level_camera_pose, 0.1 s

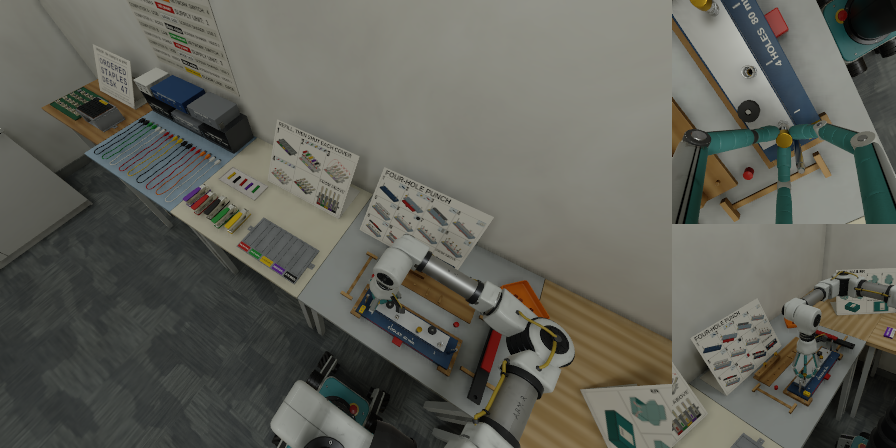R 139 943 276, 0 100 0, -100 0 6, 12, tips 0 -12 198, 11 6 198, -11 6 198. Base. Camera 1043, 0 85 53, 100 0 0
R535736319500600500400500506012t500500500i500500500m500500500 B500500500

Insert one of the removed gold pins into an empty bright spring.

R535738319500600500400500506014t500518493i474486488m526485488
